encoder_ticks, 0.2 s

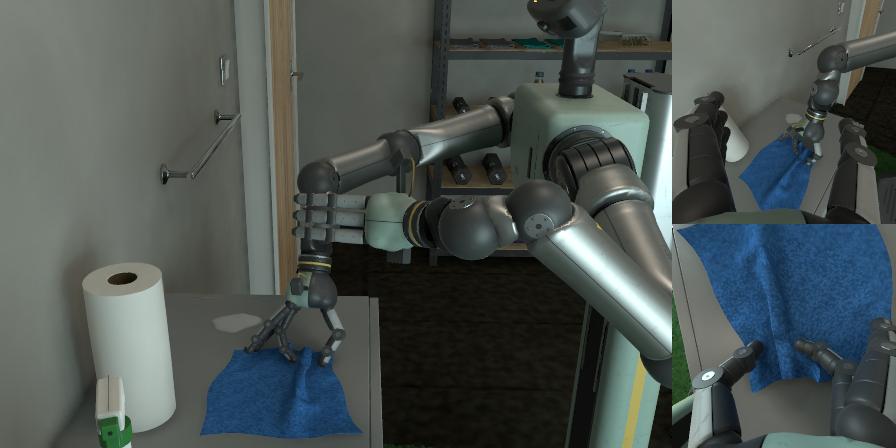R joints 79 -19 -77 46 -65 -9 158, 550 310 879, 8 50 -86, 99 -17 0, 35, tips 0 -32 143, 23 95 136, 0 20 144, -23 98 133. L joints -18 64 60 115 -65 32 146, 479 398 1173, 67 -71 -23, -74 -62 -27, 126, tips 0 76 145, 23 -74 147, 0 -74 147, -23 -74 147. Torso joints 669. Camera 451 1320 1527, 4 -93 -37, -100 -4 0
2947,1827,1171,2574,1307,1948,3843,35,0,-32,143,23,95,136,0,20,144,-23,98,133,1840,2776,2726,3361,1304,2414,3714,126,0,76,145,23,-74,147,0,-74,147,-23,-74,147,669

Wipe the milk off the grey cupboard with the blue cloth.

2942,1826,1163,2567,1314,1943,3838,56,0,-38,145,23,102,129,0,36,147,-23,103,128,1841,2778,2724,3359,1305,2414,3714,126,0,76,145,23,-74,147,0,-74,147,-23,-74,147,668
